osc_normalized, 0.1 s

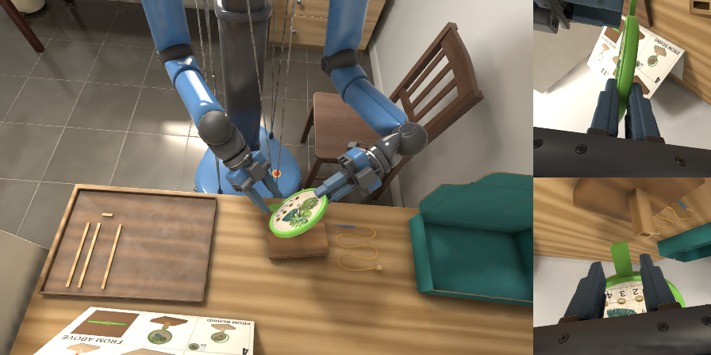R 516 -28 180, 59 49 -64, -63 77 0, 40. L 553 79 256, 30 -87 -38, 60 48 -64, 14. Base. Camera 786 -133 857, -44 14 -89, 19 98 6

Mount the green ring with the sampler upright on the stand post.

[-0.026, 0.019, 0.031, 0.143, 0.073, -0.089, 0.24, 0.001, 0.027, 0.010, 0.066, -0.152, -0.156, 1.00, 0.000, 0.000, 0.000]
